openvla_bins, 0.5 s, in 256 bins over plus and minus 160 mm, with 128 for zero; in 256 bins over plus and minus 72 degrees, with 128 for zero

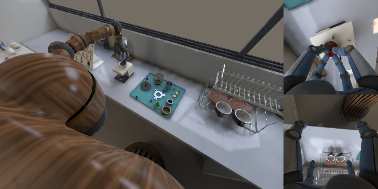R 574 257 244, 0 57 82, -30 -78 55, 195, tips 0 -110 179, 109 0 179, 0 109 179, -109 0 179. L -191 -340 936, 0 57 82, -13 81 -57, 18, tips 0 19 178, 19 1 179, 0 -19 178, -19 0 178. Base. Camera 1651, 0 -57 -82

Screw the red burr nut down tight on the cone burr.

128 128 128 128 128 128 255 128 128 128 128 128 128 128 128 128 128 128 128 128 127 128 129 180 203 4 128 128 128 128 128 128 128 128 128 128 128 128 128 128 128
